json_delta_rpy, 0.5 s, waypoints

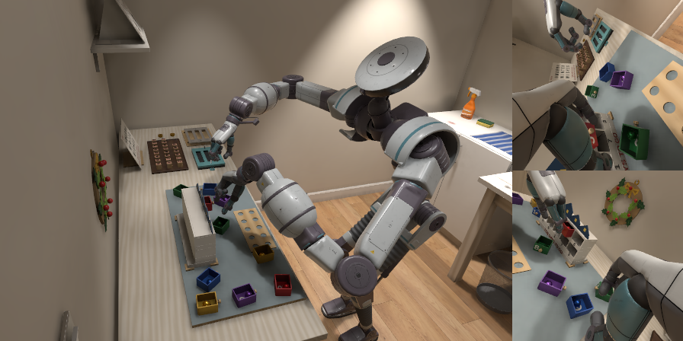R 659 -330 152, 12 7 -99, 85 50 14, 18, tips 24 32 133, 25 85 135, 9 55 92. L 725 -32 134, 47 5 -88, -12 99 0, 37, tips 22 -19 153, 22 -97 155, 8 -54 92. Base. Camera 972 1013 909, -29 -81 -51, -95 31 5

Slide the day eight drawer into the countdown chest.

{"right": {"position": {"x": 0.1, "y": 0.1, "z": 0.0}, "rotation": {"roll": -0.1, "pitch": 0.0, "yaw": 0.0}, "thumb": {"thumb_x": 0.1, "thumb_y": 0.2, "thumb_z": -0.1}, "index": {"index_x": 0.6, "index_y": -0.3, "index_z": -0.7}, "middle": {"middle_x": 0.0, "middle_y": 0.0, "middle_z": 0.1}}, "left": {"position": {"x": 15.6, "y": 13.9, "z": -1.3}, "rotation": {"roll": 0.7, "pitch": -1.1, "yaw": 3.5}, "grip": 0.30, "thumb": {"thumb_x": 0.0, "thumb_y": -0.5, "thumb_z": 0.0}, "index": {"index_x": 0.0, "index_y": -0.4, "index_z": 0.2}, "middle": {"middle_x": -0.1, "middle_y": -0.2, "middle_z": 0.1}}, "base": {"forward": 0.0, "left": 0.1, "turn_left": 0.0}}
